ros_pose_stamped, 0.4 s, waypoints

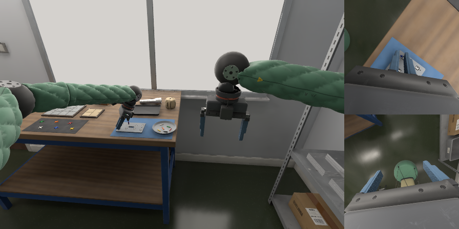R 640 -49 230, 0 0 -100, 0 -100 0, 110. L 910 471 31, -25 43 -86, 87 50 0, 13. Camera 156 19 550, 86 17 -47, 19 -98 0
right_pose: {position: {x: 0.6398, y: -0.0489, z: 0.2298}, orientation: {x: 1.000, y: 0.000, z: -0.001, w: 0.001}}
right_gripper: {position: 0.1100}
left_pose: {position: {x: 0.9101, y: 0.4706, z: 0.0306}, orientation: {x: -0.483, y: -0.836, z: -0.128, w: 0.226}}
left_gripper: {position: 0.0132}

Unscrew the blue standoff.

right_pose: {position: {x: 0.6389, y: -0.0489, z: 0.2304}, orientation: {x: 1.000, y: 0.000, z: -0.001, w: 0.001}}
left_pose: {position: {x: 0.9063, y: 0.4707, z: 0.0320}, orientation: {x: -0.812, y: -0.522, z: -0.218, w: 0.142}}
